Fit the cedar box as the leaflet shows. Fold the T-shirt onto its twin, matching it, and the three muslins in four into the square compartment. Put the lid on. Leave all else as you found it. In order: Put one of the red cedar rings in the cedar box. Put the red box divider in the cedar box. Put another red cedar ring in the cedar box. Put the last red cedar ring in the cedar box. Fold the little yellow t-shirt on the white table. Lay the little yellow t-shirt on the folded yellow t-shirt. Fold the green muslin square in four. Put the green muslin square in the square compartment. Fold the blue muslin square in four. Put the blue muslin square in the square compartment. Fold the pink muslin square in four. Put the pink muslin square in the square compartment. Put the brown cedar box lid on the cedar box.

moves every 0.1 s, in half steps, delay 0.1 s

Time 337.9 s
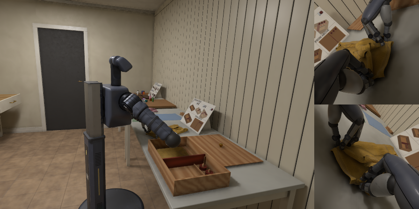C512 R507652620500597524520476595000t516539625i523552626m504549626r487548622l472549609e528613508 L486651644524597491404525515000t516463625i522449626m503449626r487453622l472452610e395591706

R499502497499496502500t504540478 L499502502499504502500
R496496495499490504500 L497496501498508503500
R494488494498484506500 L495488497497516505500
R490480493498480506500 L490480493496522507500i496524488m502513494
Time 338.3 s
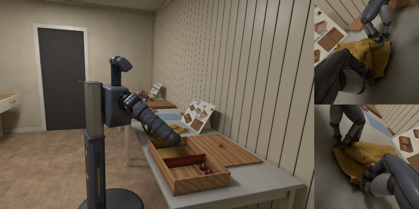C512 R506651619497597524516477596000t516540625i522553626m505549626r487547622l472549609e530609508 L486651643522597489405524519000t516463625i522449626m503448626r487453622l472452610e395588707

R487480491497478508500 L488478492496524507500
R485482490497476508500 L485482490496526507500m500513493
R484484487498476506500 L481486489494528506500
R481488485498478506500e518464498 L478488486492528504500
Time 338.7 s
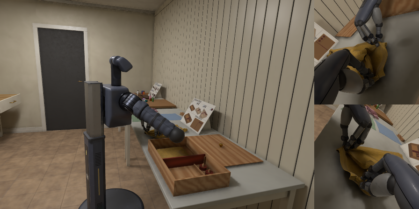C512 R503647617489597521500479598000t516540625i522553626m505549626r487547622l472549609e534602507 L482647641514597482409520536000t517463625i522449626m509448627r487453622l472452610e396578710

R477490484499478509500 L477490484492528504500t504459478
R477492484499478509500 L478490486495528504500
R480494487498480506500 L482492488495524504500
R483494489499484504500e502490504 L484494487495520504500e536450500
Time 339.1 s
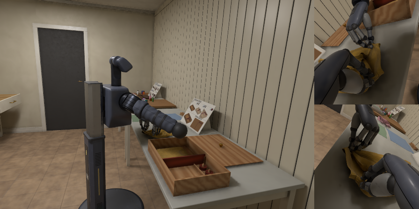C512 R498645614480596517485480597000t516540625i522553626m505549626r487547622l472549609e537596507 L477644638507597475418520554000t517463625i522449626m509448627r487453622l472452610e403565711

R487494491499486504500e504488501 L485496490496518502500e523468498
R487496491499486504500e506486502 L487496491496516502500e507492500
R490496493499488504500 L490496493496514502500e496512499
R495498497 L493498496e490516501
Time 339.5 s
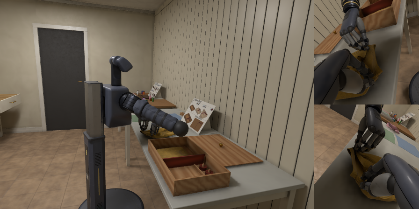C512 R495643611475596515475479595000t516540625i522553626m505549626r487547622l472549609e538593507 L474643636502596472425520563000t517463625i522449626m509448627r487453622l472452610e405562711

Le492508502
hold
hold
hold
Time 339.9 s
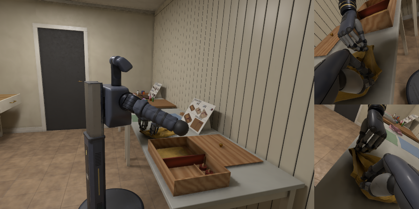C512 R494643611474596514474479594000t516540625i522553626m505549626r487547622l472549609e538593507 L473643635501596471426521564000t517463625i522449626m509448627r487453622l472452610e404563711

R505494503 L505492503
R510486507 L510484507e493502500
R517476511497500501500 L518476512e487506501
R521470516 L522470517501498503500e490502501
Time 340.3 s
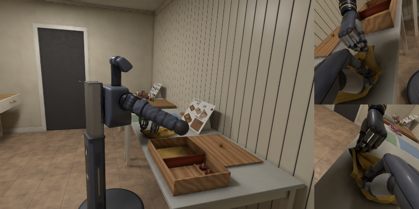C512 R496641612474596514474480594000t516540625i522553626m505549626r487547622l472549609e539592507 L475641636501596471426520564000t517463625i522449626m509448627r487453622l472452610e403563711

R522468517 L524468518
R523470516499500502500 L525468517501498503500
R523468516 L525466517501498503500
R525468517497498501500 L527466518499498502500
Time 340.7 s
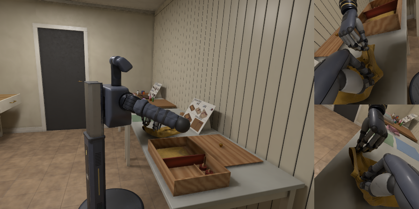C512 R502633616473596512474481595000t516540625i522553626m505549626r487547622l472549609e541589511 L481633641500596471425518563000t517463625i522449626m509448627r487453622l472452610e402562711

R524470518 L525468517499498502500
R524470518499500502500 L524468518501498503500
R523470516 L526468519501498503500
R523468516497502501500 L527470518499496502500
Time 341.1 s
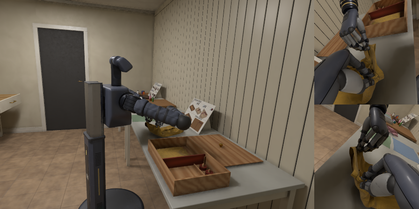C512 R507626620472596511474482595000t516540625i522553626m505549626r487547622l472549609e543586515 L487625645498596471423517562000t517463625i522449626m509448627r487453622l472452610e404560711

R525470517 L527470518499496502500e510484499
R527472518497502501500 L527472520501496503500
R527472518499504502500 L530474520502496501500
R527474518499506502500 L531474518499494502500
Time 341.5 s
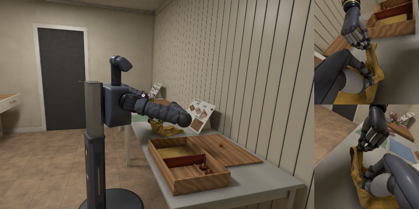C512 R512621623472596509475483595000t516540625i522553626m505549626r487547622l472549609e544583517 L492620649498596471421516560000t517463625i522449626m509448627r487453622l472452610e406558710

R527474518500506500500 L530474520499494502500
R527474518500506500500 L530474520500494500500
R528474519497506501500 L532476521500494500500
R528474519497506501500 L532476521501494503500
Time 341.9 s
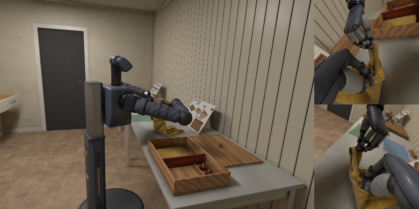C512 R518615627472595510480484597000t516540625i522553626m505549626r487547622l472549609e545581521 L499614653498595470419516556000t517463625i522449626m509448627r487453622l472452610e409556710

R528476519499506502500 L532476521501494503500e519484496
R528474519499506502500e506482516 L530476520499494502500e518482495
R528474519498508499500 L530476520499492502500
R528476519498508499500 L532476521502492501500
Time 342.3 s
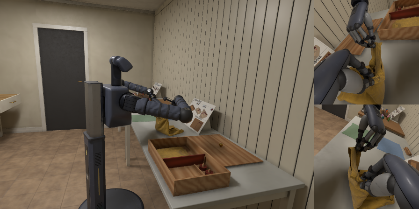C512 R525609632472595510485485598000t516540625i522553626m505549626r487547622l472549609e547577526 L507608658498595470415514551000t517463625i522449626m509448627r487453622l472452610e414553709

R530480520499506502500 L533480522502494501500
R532486521499508502500 L535486523499494502500
R533496522497508501500 L535496523501492503500
R535502523497508501500 L536504522501492503500
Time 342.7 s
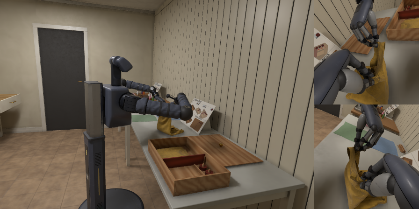C512 R531606636471595510490486599000t516540625i522553626m505549626r487547622l472549609e547576529 L514605663498595470413513547000t517463625i522449626m509448627r487453622l472452610e417552708

R533508522498510499500 L535512523501492503500
R532516521497510498500 L533518522501492503500e529498493
R530520520496508499500 L533520522503492502500e529500493
R528522519497508501500 L533520522503492502500e526506493
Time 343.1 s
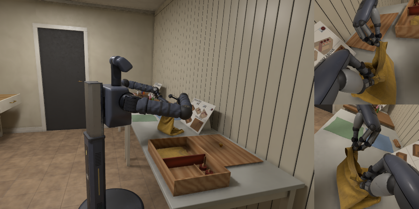C512 R539609642472596509498489599000t516540625i522553626m505549626r487547622l472549609e547576535 L522609669498596471410510541000t516463625i522449626m509448627r487453622l472452610e425553707

R528524519498508499500 L532522521501492503500e526510493
R530522520498508499500 L532522521502492501500e524506492
R530522520497508501500 L530522520502492501500e527508492
R527524518496508499500 L530522520502492504500
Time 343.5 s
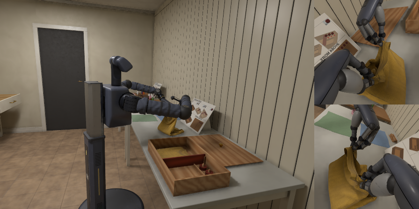C512 R545613646473596509503491600000t516540625i522553626m505549627r487547622l472549609e547577538 L529613673498596471407509536000t516463625i522449626m509448627r487453622l472452610e430554705

R527524518497508498500 L530524520503492502500
R525524517498506499500 L528524519502492501500
R523526516498506499500 L527524518502494501500
R523526516498506499500 L528526516502494501500
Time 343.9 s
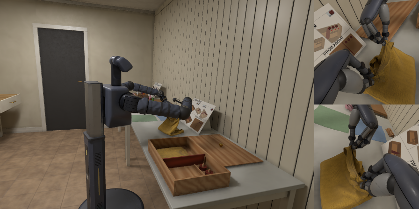C512 R551619649473596509508493599000t516540625i522553626m505549626r487547622l472549609e546579543 L535618677497596472405506531000t516463625i522449626m509448627r487453622l472452610e436557703

R523526516497506498500e497498519 L525528517503494502500
R522526514498506496500 L523528516504496501500
R522526514499504497500 L523528516503496499500
R520528513498504499500 L523528516502494501500
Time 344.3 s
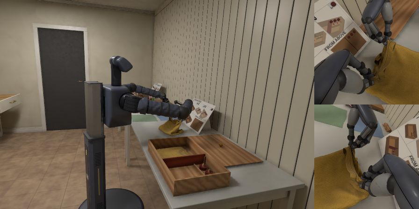C512 R556625653475597508512495599000t516540625i522553626m505549626r487547622l472549609e546580548 L541625681497597474404505528000t516463625i522449626m509448627r487453622l472452610e442561701

R521526516498506499500 L523528516503494502500
R522526514497506498500 L522526514504496501500
R515522510 L517520511503496499500
R510514507499502497500 L512514508
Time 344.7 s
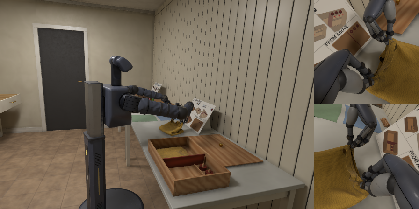C512 R561631656476597507516497599000t516540625i522553626m505549626r487547622l472549609e544583554 L546631685497597476403503524000t516463625i522449626m509448627r487453622l472452610e448566697

R505506503
L500502500
hold
R500498500
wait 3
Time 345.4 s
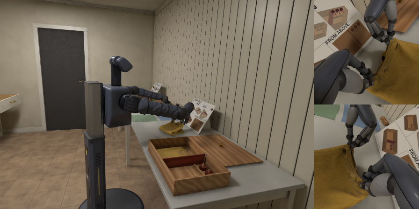C512 R562632657477597507516497599000t516540625i522553626m505549626r487547622l472549609e544583555 L547632685498597476403503523000t516463625i522449626m509448627r487453622l472452610e449567697

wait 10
R502502501 L502502501
R503506502 L503504502501500503500
R505508503499500502500 L505508503
R506510502497500501500 L507510504
R505512503497500501500 L507510504502500501500
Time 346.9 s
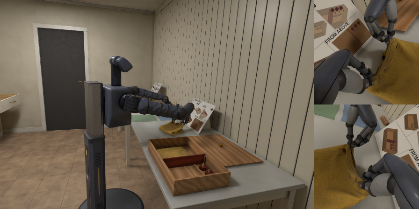C512 R563633657477597506516497599000t516540625i522553626m505549626r487547622l472549609e543584557 L548633686496597476403502523000t516463625i522449626m509448627r487453622l472452610e451569696

R508512503497500501500 L507510504501500503500
R508510503 L507512504501500503500
R507510504497500501500 L505512503
R505510503 L505508503
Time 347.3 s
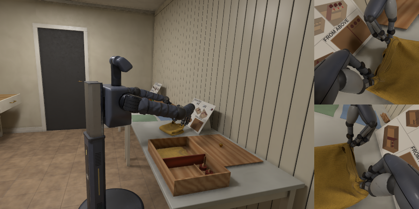C512 R564636658476597505516499599000t516540625i522553626m505549626r487547622l472549609e542584560 L549636687495597477403500523000t516463625i522449626m509448627r487453622l472452610e453571694

R503506502 L503504502502500501500
Le508492496
L500500500
hold
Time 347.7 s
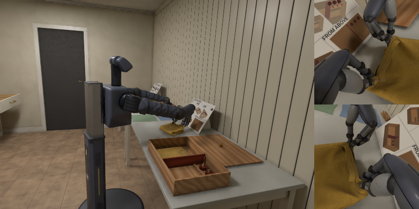C512 R565637658476597504516500599000t516540625i522553626m505549626r487547622l472549609e541585561 L550637687494597477403500523000t516463625i522449626m509448627r487453622l472452610e454570693

hold
hold
Rt504538479i497478489m500488493r500501500l500501500 L502500501t504461480i496523489r500499500l500499500
R503500499t502521490i498492496m499501498r499509501l497510502 Lt501478490i498507496m496503496r499491501l498491502
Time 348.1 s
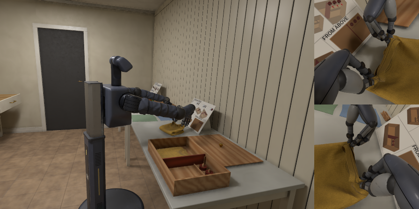C512 R565637658476597504516500599000t516540625i522553626m505549626r487547622l472549609e541585561 L550637687494597477403500523000t516463625i522449626m509448627r487453622l472452610e454570693

R504500501t499488500i499516501m498519501r498526502l498522503 L502498504t499509499i500483501m496483500r499473502l498473502
R506498502t499468501i499529500m498534500r499536501l501533500 L504498505t499528499i500465501m498468500r498468500l499467500
R506498502t499462500i500533498m500530499r500525499l502527498 L504500505t500534500i499468499m498473500r500472499l502473498
R506500502t500475499i500520498m501515498r502510498 L502500504t500524500i499481498r502486498l502485498
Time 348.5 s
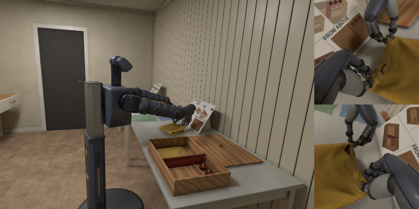C512 R566637658476597504516500599021t515531625i521567627m504567627r486571624l470571612e541585561 L550637688494597477403500523022t515470624i522435627m505432627r486429624l470427612e455571692

R504500501t499491499m500507499r502506498l501508498 L503500502t500509500i499493498m499492499r502493499l502493499
R503500499r501505499 Lt500501500r501497499l501497499
Li500498500m500497500
Ri500499500 L499500502l500498499
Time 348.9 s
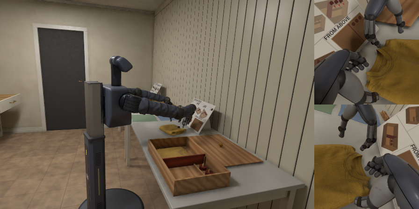C512 R567637659476597504516500599064t515507625i521587625m504585626r488586622l472589609e541585562 L551637689494597477403500523064t515493624i521414625m504414625r487414622l472413610e456571691

Ll499496499
hold
hold
R501492498501500498500 L498492499l500499500
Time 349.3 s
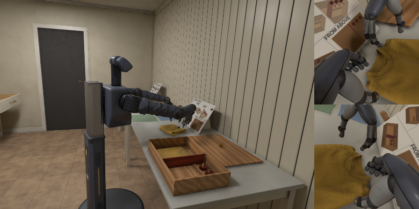C512 R567637659476597504516500599064t514507625i521586625m504586626r488587622l472589609e541585562 L551637689494597477403500523064t515493624i521414625m504414625r487413621l472410609e456571691

R501484496501498496500 L496484499502502497500l501501500
R502474494502496494500 L493476503504506493500
R500468493504494493500 L491468503504506493500
R500466493506492492500 L489466505507506493500
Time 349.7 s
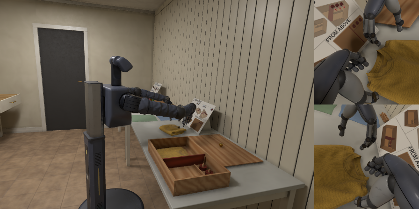C512 R567634658479598504515499599064t514507625i521586625m504586626r488587622l472589609e542583561 L550634689496598479403502525064t515493624i521414625m504414625r487413621l473411609e454569693

R501466488505492489500 L489466502507508493500
R501468481508486488500e512484467 L482468502507514490500
R498474474509480487500 L473472504509518487500
R496482471509476487500 L468480505507522486500
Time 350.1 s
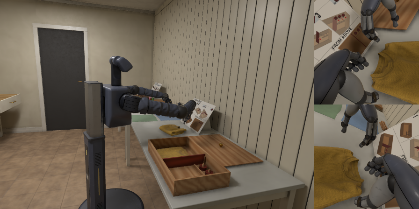C512 R568626654487599508504492600064t514507625i521586625m504586626r488587622l472589609e545580553 L547626690502599485406507534064t515493624i521414625m504414625r487413621l473411609e446565699

R494488469511474488500 L463490504507526486500e461502522
R493496467511474488500 L462498506507528486500e462506521
R494498465509474489500 L462498506507528486500
R494498465509472489500 L462498503506528487500
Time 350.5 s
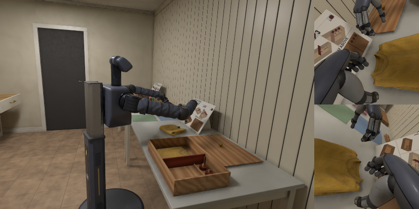C512 R567624649495599514486486598064t514507625i521586625m504586626r488587622l472589609e546582546 L540624692510599490415514550064t515493624i521414625m504414625r487413621l473411609e439565702

R493498467509472489500 L462496503506528487500
R493500467511472488500 L461498505509528487500
R495498468509474489500 L463498504509526487500
R493498474506480492500 L472500503504520491500
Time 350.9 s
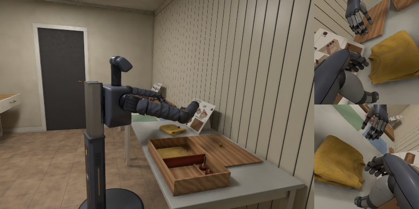C512 R566624641500598521464481591064t514507625i521586625m504586626r488587622l472589609e546585539 L532623693519598493429519568064t515493624i521414625m504414625r487413621l473411609e431568706

R496500481504486493500 L481500504502514494500
L491500503502508497500
R501500498500498500500 L497500501
hold
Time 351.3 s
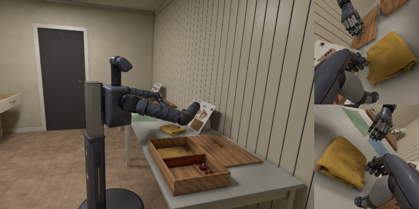C512 R565623637502597525453479586064t514507625i521586625m504586626r488587622l472589609e545586535 L527623694524597493439520577064t515493624i521414625m504414625r487413621l473411609e427570707

hold
R499508509 L508508496499500502500
R498516518497498501500 L516516491501502503500
R498528528494496501500 L526526486501504506500
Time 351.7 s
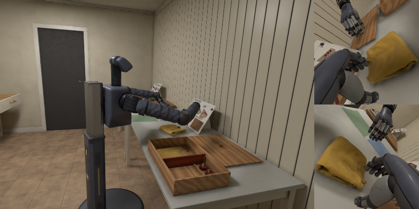C512 R565624639502597524453480586064t514507625i521586625m504586626r488587622l472589609e545587538 L529624693523597493439520577064t515493624i521414625m504414625r487413621l473411609e429571706

R497534537493496500500 L533532483501504506500e548508482
R498536539493496500500 L535536483501504506500e553510478
R498534539493496500500 L534536482501504506500
R498534532494496498500 L528536483502504504500
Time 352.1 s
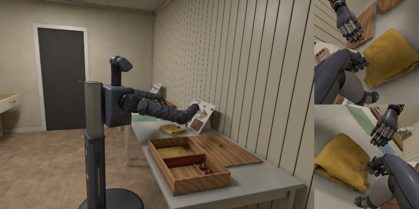C512 R565632646501598519450484585064t514507625i521586625m504586626r488587622l472589609e543588550 L536631689518598493441517579064t515493624i521414625m504414625r487413621l473411609e440574701

R498534525496496499500 L522534488502504504500
R497532515 L516532491
R498530511 L511530495
R499526504498500499500 L506526499
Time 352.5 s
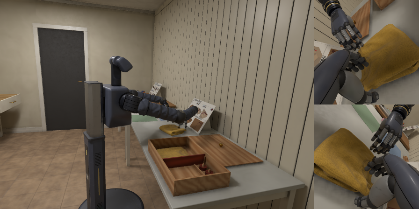C512 R564638651500599516448486584064t514507625i521586625m504586626r488587622l472589609e541590556 L540638687516599493442515580064t515493624i521414625m504414625r487413621l473411609e446577698

R499524502 L501524498
R499524502 L501522498
R500522500e498504506 L500522500
R501520498e498502503 L500522500
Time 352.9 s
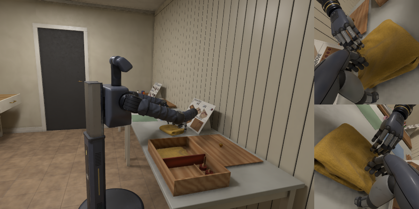C512 R564645652501599515448487585064t514507625i521586625m504586626r488587622l472589609e540592558 L541645687516599493442515580064t515493624i521414625m504414625r487413621l473411609e448581696

R500520500e497506505 L500520500
R499522502 L498522499
R500522500 L500522500
R500516500 L500516500
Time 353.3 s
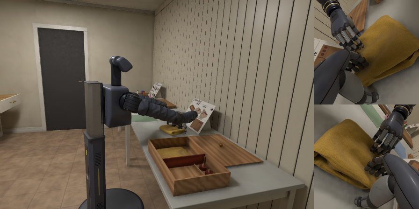C512 R564650652501599515448487585064t514507625i521586625m504586626r488587622l472589609e539594560 L540650687516599493442515580064t515493624i521414625m504414625r487413621l473411609e448584695

R501512498 L500510500
L500506500
L500506500
Rt501500500
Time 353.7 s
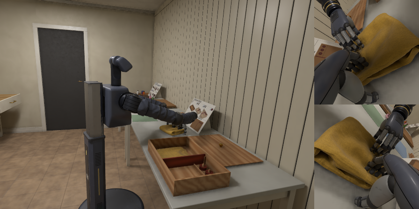C512 R564651652501599516448487585064t514507625i521586625m504586626r488587622l472589609e538594560 L541651687516598493442515580064t515493624i521414625m504414625r487413621l473411609e449585694

R500506500
Ri500501501
Rt501501500
Rt502501499
Ri500502500m500499500r500499500l500499500 Lt500499500i501501500m500501500r500501500l500501500
R500506500502500501500t501505500i500498500m500495500r500495500l500494500 L500506500t500494500i500505500m500505500r500505500l500505500
R498504503t501507501i500498500 L501506498l500505500
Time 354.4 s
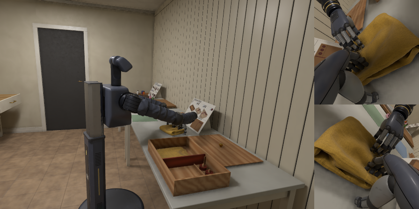C512 R564651652501599515448487585064t514507624i521587626m504586626r488587622l473589609e539594560 L541651687516598493442515580064t515493624i521414625m504414625r487413621l473412609e449585694

R497506505503500502500m500495500r500495500l500495500 L502506497497500501500i500505500m500505500r500505500l500505500
R497506505i500498499m500495499r500495500l500495500 L503506495496500499500t500495500i500505500m500505500r500505500l500505500
R497506505502500504500i500498500m500495500r500495500l500495500 L503506495497500498500i500505500m500505500r500505500l500505500
R496508507504500505500i500496500m500495500r500495500l500495500 L505506496497502498500t501496500i500505500m500505500r500505500l500505500
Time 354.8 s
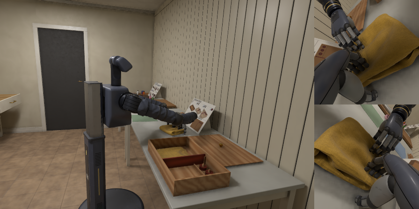C512 R564651652501599517448486584057t515510625i521584626m504580625r488579622l473580609e538595560 L541651686517598492442517580053t514487624i521419625m504420626r487421621l473420609e449586694

R496508507i500495500m500495500r500495500l500495500 L505506496497502498500t501496500i500505500m500506500r500505500l500505500
R496508507505498503500t501499500m500495500r500495500l500495500 L503506495497500498500t500495500i500505500m500506500r500505500l500505500
R496508507505498503500i500495500m500495500r500495500l500495500 L503506495495500497500i500505500m500506500r500505500l500505500
R496510507505500503500i500495500m500495500r500495500l500495500 L504506498495500497500t500495500i500505500m500506500r500505500l500505500
